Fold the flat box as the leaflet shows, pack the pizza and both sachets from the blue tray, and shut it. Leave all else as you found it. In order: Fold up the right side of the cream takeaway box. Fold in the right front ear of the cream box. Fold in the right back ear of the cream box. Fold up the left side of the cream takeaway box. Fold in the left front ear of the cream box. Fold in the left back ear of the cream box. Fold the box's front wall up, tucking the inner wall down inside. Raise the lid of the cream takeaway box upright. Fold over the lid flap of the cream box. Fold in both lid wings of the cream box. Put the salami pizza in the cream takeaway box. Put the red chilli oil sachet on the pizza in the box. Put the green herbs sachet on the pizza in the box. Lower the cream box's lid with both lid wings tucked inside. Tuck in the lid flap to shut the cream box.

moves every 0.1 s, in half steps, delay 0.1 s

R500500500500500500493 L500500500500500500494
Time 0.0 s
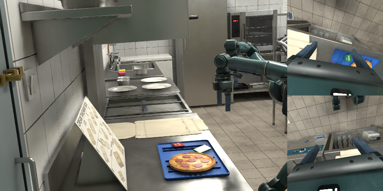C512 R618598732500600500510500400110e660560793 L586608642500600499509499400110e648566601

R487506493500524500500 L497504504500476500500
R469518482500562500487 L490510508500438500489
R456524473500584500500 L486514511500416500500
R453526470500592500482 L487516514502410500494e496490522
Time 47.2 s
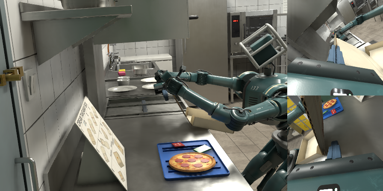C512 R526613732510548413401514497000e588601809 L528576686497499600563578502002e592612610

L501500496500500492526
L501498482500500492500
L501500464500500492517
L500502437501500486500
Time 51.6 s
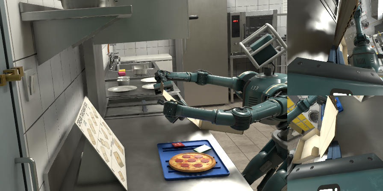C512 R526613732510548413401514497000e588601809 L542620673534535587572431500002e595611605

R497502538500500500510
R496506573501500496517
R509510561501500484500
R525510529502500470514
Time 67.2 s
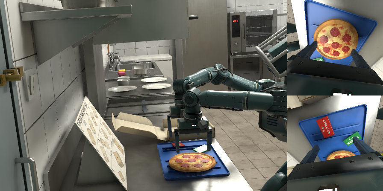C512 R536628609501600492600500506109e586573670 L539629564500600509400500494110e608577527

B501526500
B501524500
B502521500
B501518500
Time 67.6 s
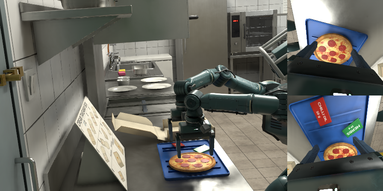C512 R536628599501600491600500506109e586573661 L540629555500600509400500494110e608577519

B501515500
B501511500
B501508500
hold
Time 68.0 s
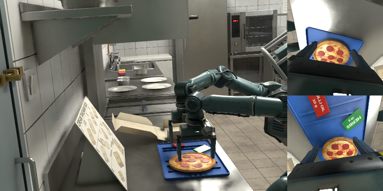C512 R536628593501600492600500506109e586573654 L539629548500600509400500494110e608577512

hold
hold
hold
hold
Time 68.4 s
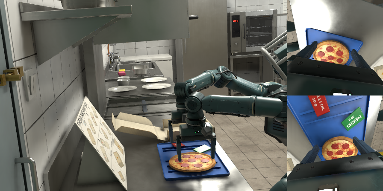C512 R536628593501600491600500506109e586573654 L539629548500600509400500494110e608577511

R501538496500498500500 L501538504500498500500
R502572492500496500500 L503572507500496500500
R502572492500496500500 L501572504500496500500
R501550494 L501550504
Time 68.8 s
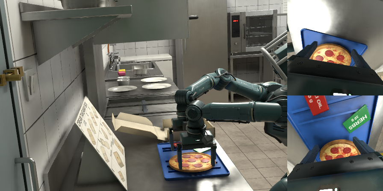C512 R536638592501600492600500508109e585576654 L540639549500600508400500493110e608580510

R502524492 L502524509
R502508488 L500508512
R501500486e497514493 L497500514
R500500488e495516493 L497500514
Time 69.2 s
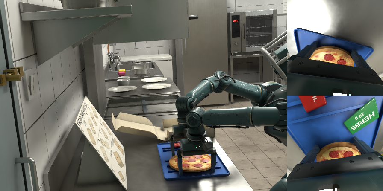C512 R537642590500600492600500508109e584579652 L540644551499600508400500492110e607582509

R500500488 L499498514
R503496486 L499494514
R503474486 L499474514
R503448486 L501448515
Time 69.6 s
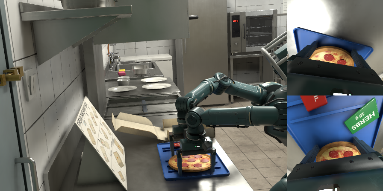C512 R536640590501600494600500509110e583580652 L539642551500600507400500492110e606581510

R503430486 L501430515
R503428486 L501426515
R503450486 L501448515
R503474486 L501472515
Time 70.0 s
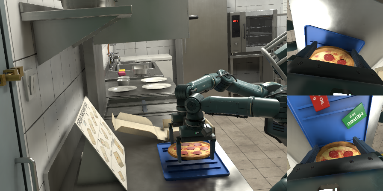C512 R536628590500600494600500509110e585577650 L539629551499600506400500492110e607578512

R503490486
hold
hold
R506496530 L503496558e490486520
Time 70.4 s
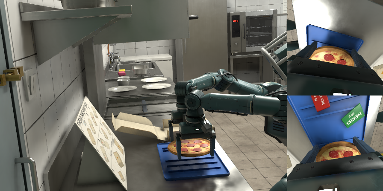C512 R536626590501600494600500509110e586577649 L539628551499600506400500492110e607577512

R508496573494502499500 L507496601
R510496594 L507494622
R513498592 L507496620
R513498588 L508496616506500501500
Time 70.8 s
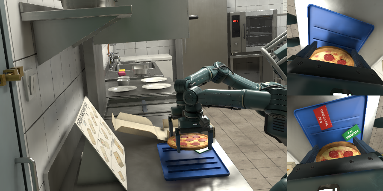C512 R538627610500600493600500509110e586568672 L541628571500600506400500492110e602573522

R513496590 L508496618
R513496590 L508496618
R513496590 L506496615
R511496590 L506496615
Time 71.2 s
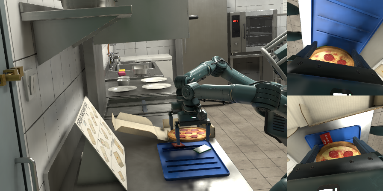C512 R539627630500600493600501508110e588566687 L543628590500600506400501492110e597571531

R513498592 L506496617
R513498590e531500573 L506496615
R513496590e533506572 L506496617
R513496590e528526577 L506496615
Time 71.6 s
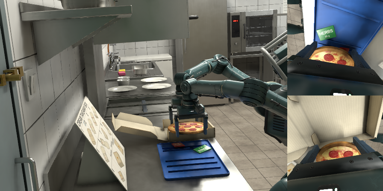C512 R541626652499600493600501508110e595565705 L544628613501600506400501493110e592570548

R513498590e528532575 L504496615
R513498590 L504496617
R513496588e533530559 L505496613
R512496584e530538557 L505496611
